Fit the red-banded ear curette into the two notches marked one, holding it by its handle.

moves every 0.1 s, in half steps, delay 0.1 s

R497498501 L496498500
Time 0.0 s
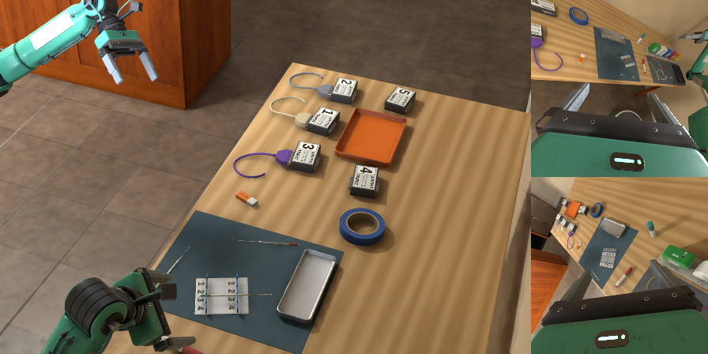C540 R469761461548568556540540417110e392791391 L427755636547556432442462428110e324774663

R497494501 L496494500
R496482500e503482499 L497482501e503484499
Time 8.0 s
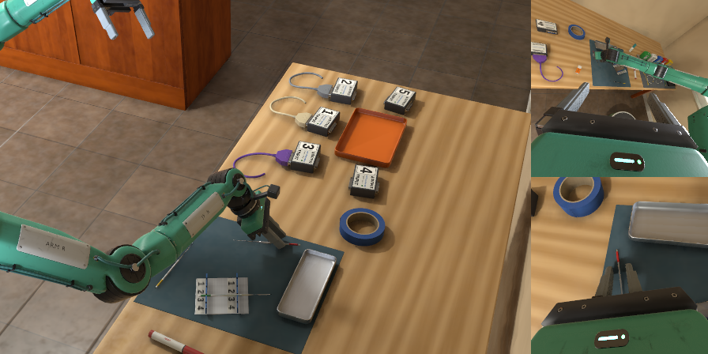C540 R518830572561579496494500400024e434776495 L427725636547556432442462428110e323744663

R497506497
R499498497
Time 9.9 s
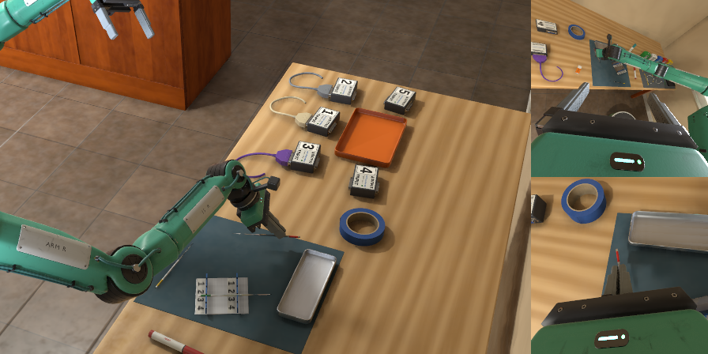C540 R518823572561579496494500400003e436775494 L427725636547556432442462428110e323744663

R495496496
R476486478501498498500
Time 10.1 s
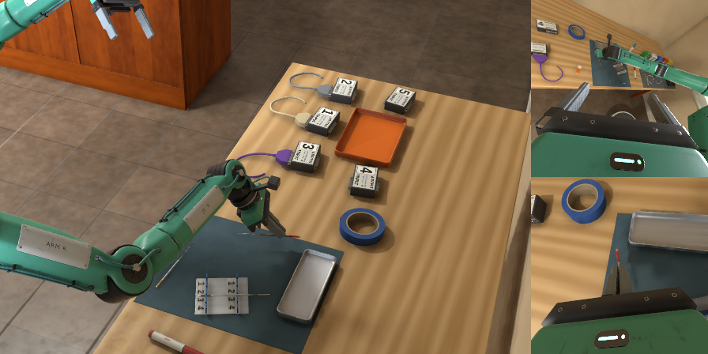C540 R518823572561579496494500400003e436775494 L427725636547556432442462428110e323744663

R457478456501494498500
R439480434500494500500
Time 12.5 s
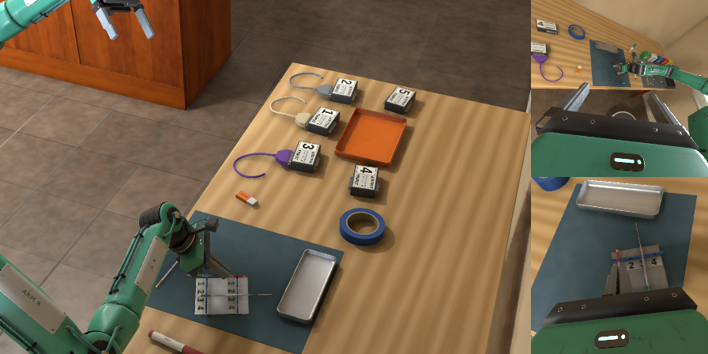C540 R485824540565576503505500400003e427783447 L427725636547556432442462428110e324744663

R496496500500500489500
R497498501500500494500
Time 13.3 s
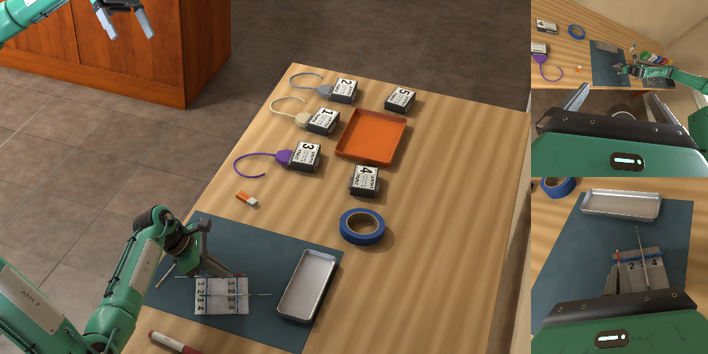C540 R485824540569573504505500400003e426784447 L427725636547556432442462428110e324744663

R499506497500502500500
R499508497
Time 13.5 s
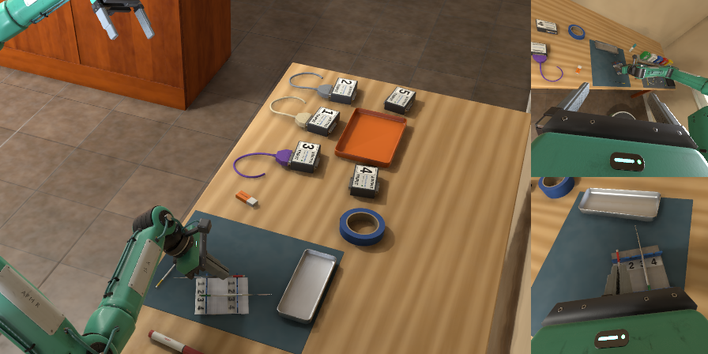C540 R485824539569573503504500400003e426784447 L427725636547556432442462428110e324744663

R498510499
R498510499
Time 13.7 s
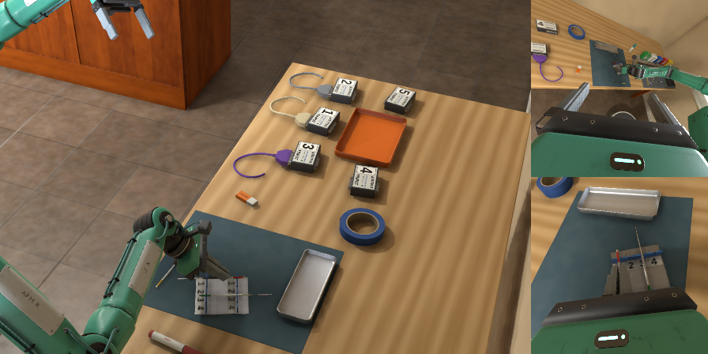C540 R485825539569573503504500400003e426784447 L427725636547556432442462428110e324744663

R498508499
R498508499
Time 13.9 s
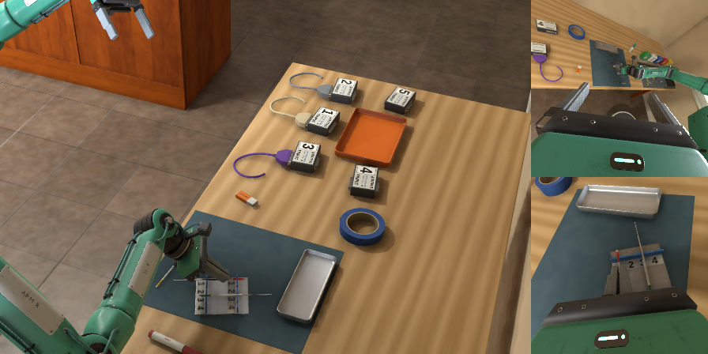C540 R485826539569572503503500400003e425785447 L427725636547556432442462428110e324744663

hold
hold
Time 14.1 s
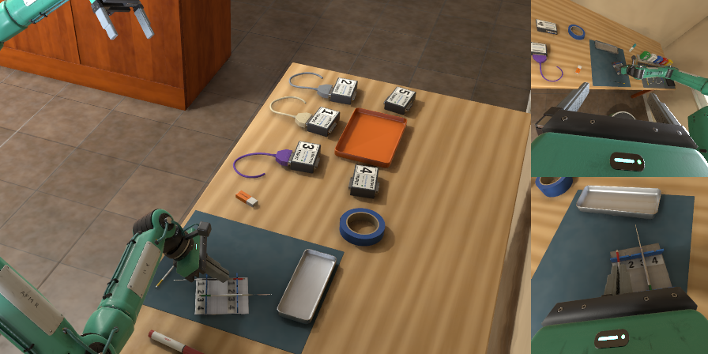C540 R485826539569572503503500400003e425785447 L427725636547556432442462428110e324744663

R500500500500500500500
hold
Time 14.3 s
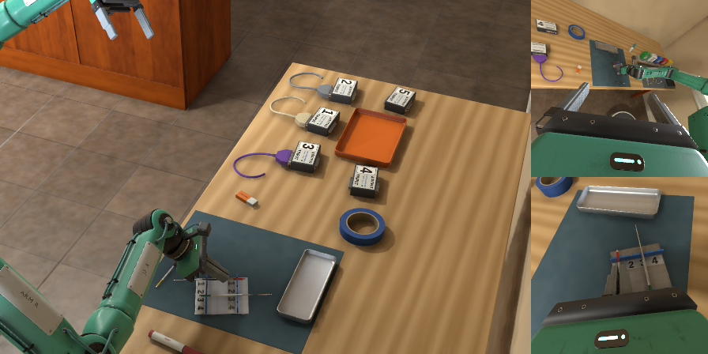C540 R485826539569572503503500400003e425785447 L427725636547556432442462428110e324744663

hold
hold
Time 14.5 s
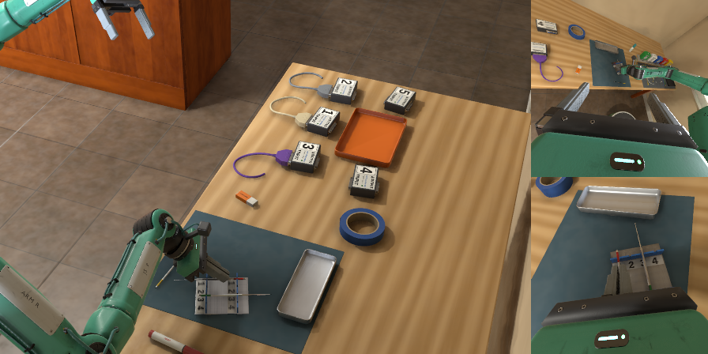C540 R485826540569572502503500400003e425785447 L427725636547556432442462428110e324744663

R498498499
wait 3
R498498499500500500512
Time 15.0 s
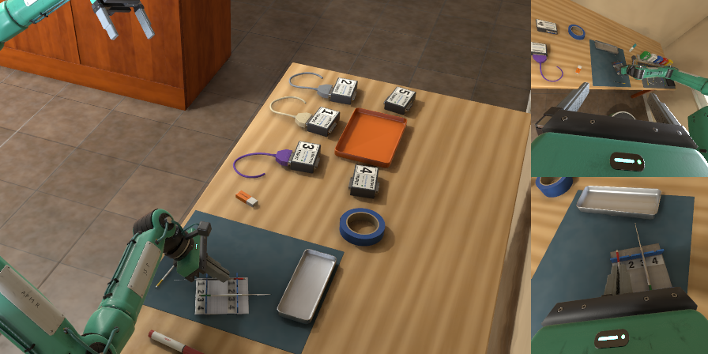C540 R485826540569572502503500400003e425785447 L427725636547556432442462428110e324744663

hold
hold
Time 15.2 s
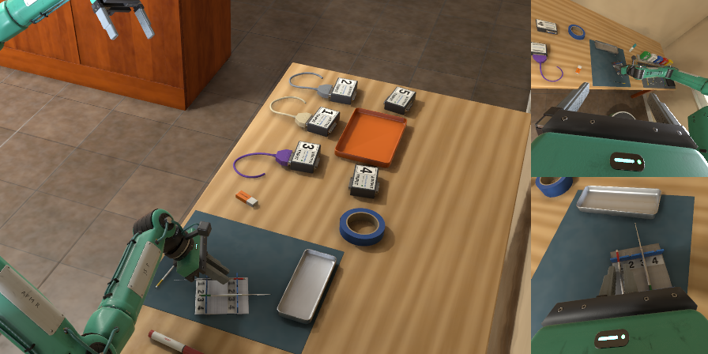C540 R485826540569572502503500400015e425785447 L427725636547556432442462428110e324744663

R494486498
R491468496499500502500
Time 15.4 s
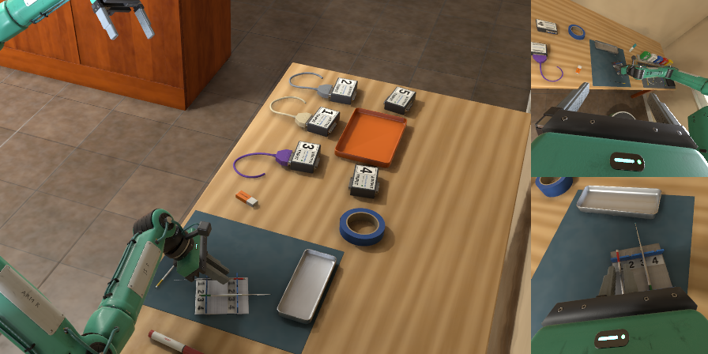C540 R485826540569572502503500400015e425785447 L427725636547556432442462428110e324744663

R480446497
R467426498
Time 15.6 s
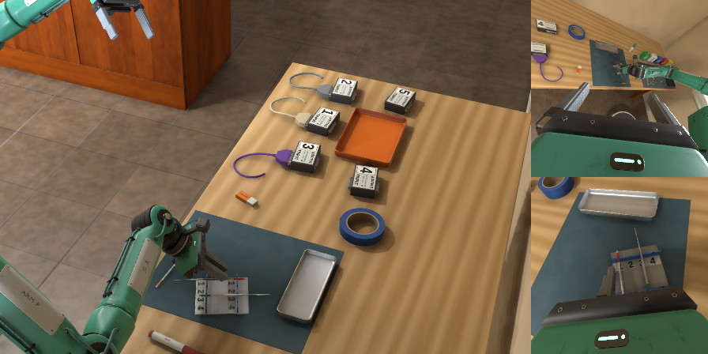C540 R484822539569573502503500400015e426784447 L427725636547556432442462428110e324744663

R454418498
R446418497
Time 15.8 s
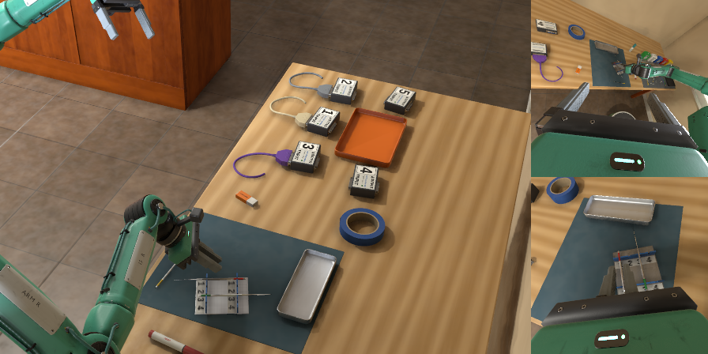C540 R479812539569573502504500400015e428782446 L427725636547556432442462428110e324744663

R442426495500500500500
R444432496
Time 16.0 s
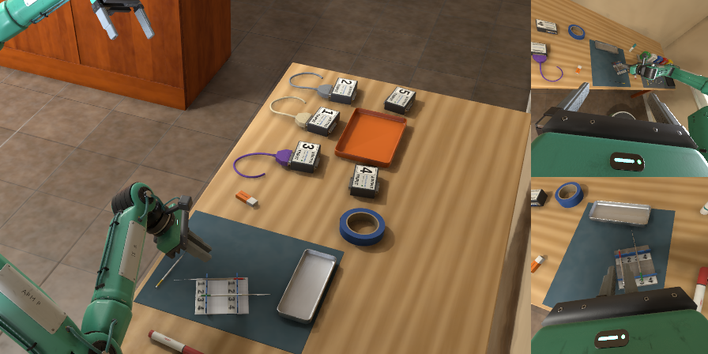C540 R474806539569573503504500400015e428781446 L427725636547556432442462428110e324744663

R458452497
R479478499
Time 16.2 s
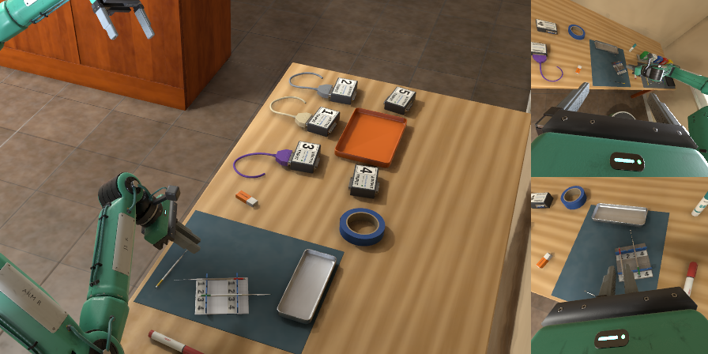C540 R468798539569573503504500400015e429781447 L427725636547556432442462428110e324744663

hold
hold
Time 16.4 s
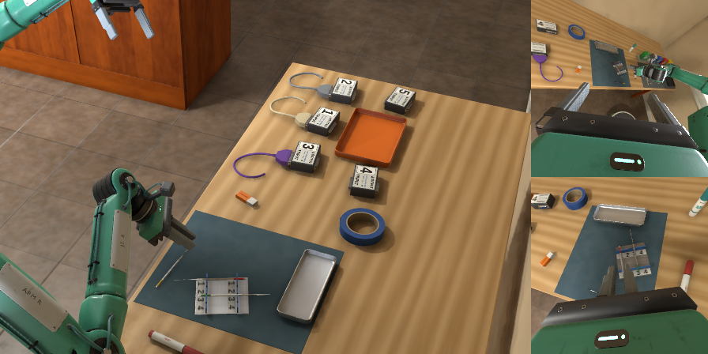C540 R467798539569573503504500400015e429781447 L427725636547556432442462428110e324744663

hold
hold
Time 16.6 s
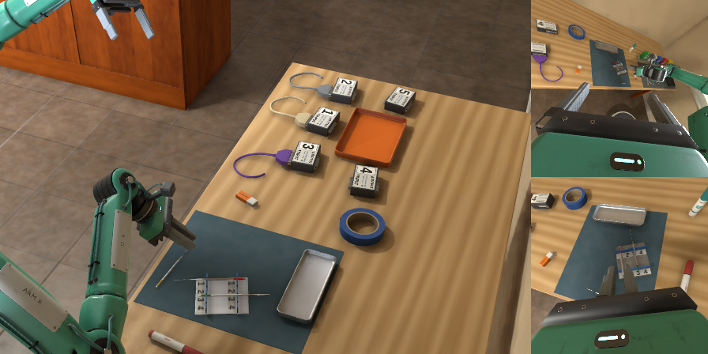C540 R467798539569573502504500400015e429781447 L427725636547556432442462428110e324744663

hold
hold
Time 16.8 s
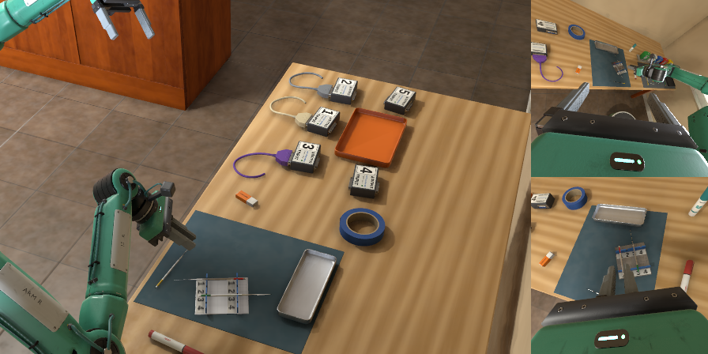C540 R467798539569573502504500400015e429781447 L427725636547556432442462428110e324744663

hold
hold
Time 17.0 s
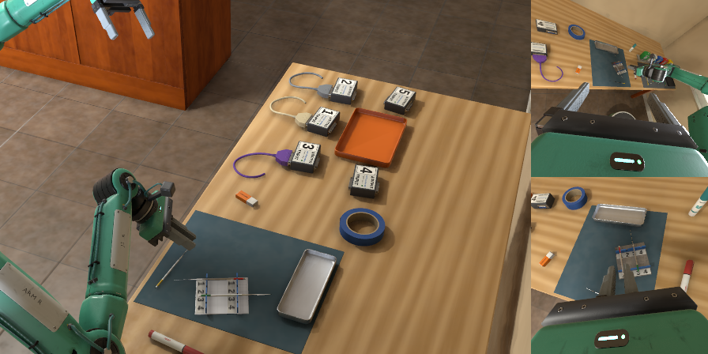C540 R467798539569573502503500400015e429781447 L427725636547556432442462428110e324744663

done
